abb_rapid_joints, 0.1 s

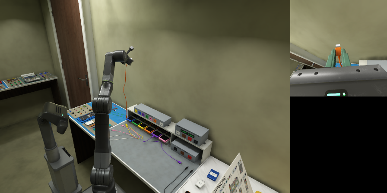R joints -41 25 19 -8 66 39, 598 340 664, 79 50 -35, 29 -81 -51, 15. Torso joints 324. Base. Camera -330 -733 1013, 65 63 -43, 70 -72 1
MoveAbsJ [-40.8,25.5,19.1,-8.4,66.2,39.2], vmax, fine, tool0;
g_MoveTo 14.8;
Set_torso [324.2];
Set_base [0.0,0.0,0.0];

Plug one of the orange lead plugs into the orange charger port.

MoveAbsJ [-40.5,25.2,19.2,-8.4,67.9,39.5], vmax, fine, tool0;
g_MoveTo 0.2;
Set_base [0.2,0.0,0.0];
